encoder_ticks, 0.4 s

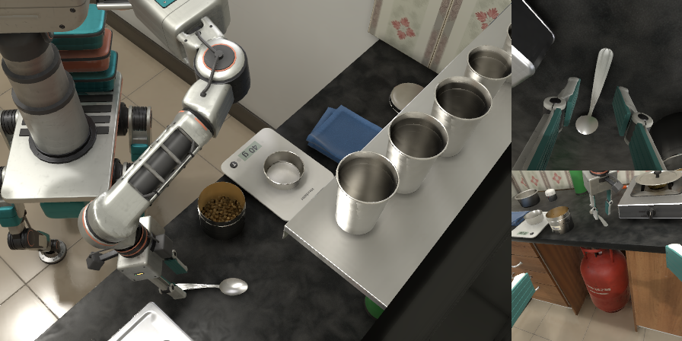R joints 29 47 -28 137 -118 58 -25, 451 -68 1048, 32 89 -33, 94 -34 -1, 144. L joints 88 38 -96 79 -145 115 -88, 636 386 869, 1 34 -94, -100 3 0, 42. Torso joints 278. Camera 1131 510 1990, -56 3 -83, 4 100 1
2376,2588,1726,3608,704,2709,1761,144,3052,2482,952,2943,403,3354,1046,42,278

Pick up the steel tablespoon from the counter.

2376,2588,1726,3608,704,2709,1761,144,3031,2482,953,2941,400,3332,1057,37,278
